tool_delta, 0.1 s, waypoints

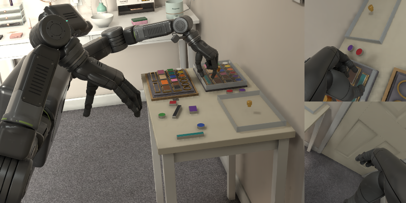R -130 421 836, 0 100 0, 100 0 2, 96, tips 15 -12 123, 21 106 124, 4 106 125, -13 107 122, -28 104 102. L 169 626 1493, 1 100 -1, -85 2 52, 17, tips 14 -25 124, 15 -69 125, 6 -44 74, -10 -41 66, -22 -39 59. Base. Camera 684, -4 44 90, 100 8 0

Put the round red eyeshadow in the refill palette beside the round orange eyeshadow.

R500500500500500500500 L514408508500499496499t500500500i500500500m500500500r500500500l500500498 B500500500
